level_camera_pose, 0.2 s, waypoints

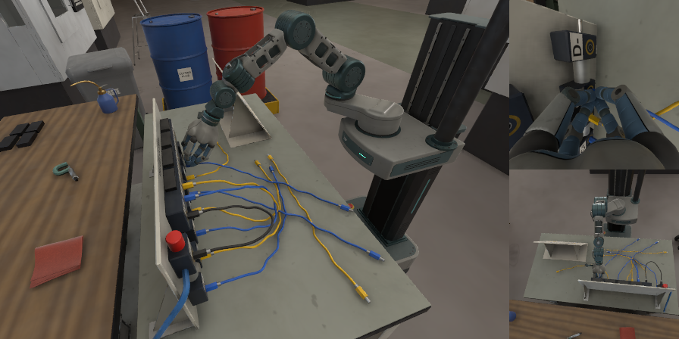R -262 534 699, -54 82 -19, 78 41 -47, 2, tips 0 -8 158, 15 0 160, 0 13 161, -8 0 159. Base. Camera 632, -4 65 76, 100 6 0
R435633425446582481578541453002t500500500i500500500m500500500r500500500 B500500500

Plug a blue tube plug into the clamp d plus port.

R432633424446582481578541453000t500528480i456500465m500455464r540500466
